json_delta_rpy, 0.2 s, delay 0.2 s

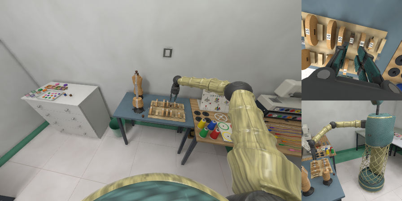R 932 -406 135, 6 3 -100, -41 -91 -5, 29. Base. Head -10 40. Camera 134 -16 825, 75 -14 -64, -18 -98 0

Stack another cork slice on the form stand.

{"arm": {"position": {"x": 1.4, "y": -5.4, "z": -10.6}}}
